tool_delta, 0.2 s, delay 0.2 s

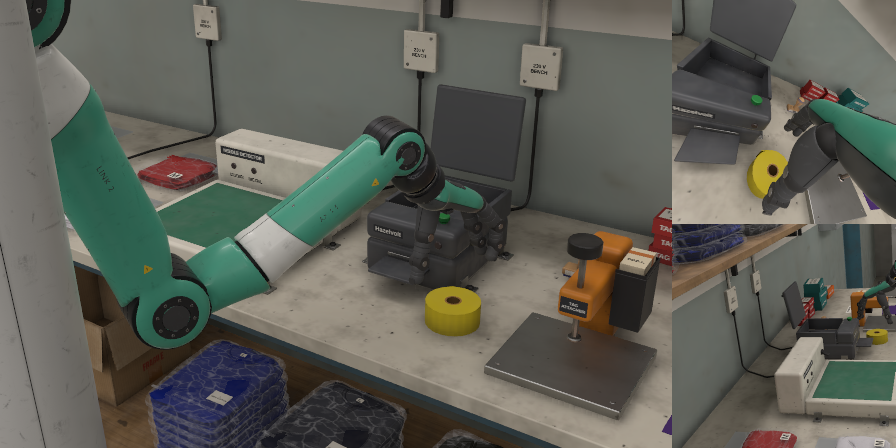R 170 620 1163, 3 100 3, 85 -4 53, 119, tips 21 -12 152, 30 127 154, 6 128 155. Camera 729, -1 43 90, 100 2 0

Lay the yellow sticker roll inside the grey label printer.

R495494533505499504499t500500500i500500500m500501500
